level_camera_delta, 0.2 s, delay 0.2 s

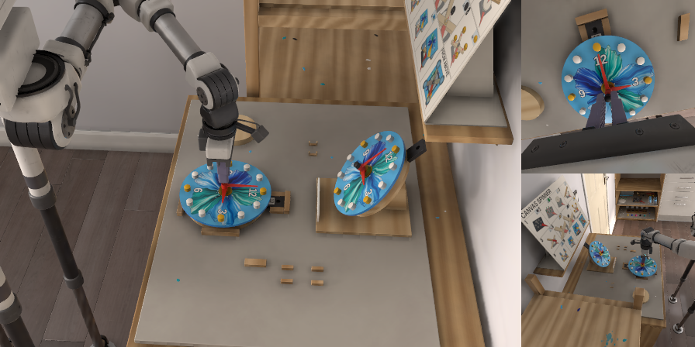R -90 993 1019, 1 100 0, -8 0 -100, 12. Base. Camera 1089, -1 70 72, 100 1 0

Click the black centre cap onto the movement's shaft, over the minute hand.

R500513500500500500488 B500500500
